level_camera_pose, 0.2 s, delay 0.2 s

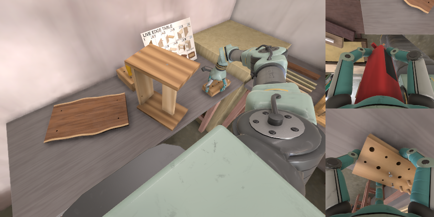R 329 627 629, 0 100 -1, 80 0 60, 94, tips 0 -53 146, 49 27 146, -51 27 147. L -440 161 39, -2 100 1, 39 0 92, 39, tips 0 24 145, 19 -17 146, -31 -10 146. Base. Head -36 54. Camera 1523, 0 81 59, 100 0 0
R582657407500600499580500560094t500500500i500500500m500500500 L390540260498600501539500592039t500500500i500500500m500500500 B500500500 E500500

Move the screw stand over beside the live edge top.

R582646407500600500580500560080t500524496i461483491m539483492 L390540260498600501539500592024t500468480i460524467m546520469
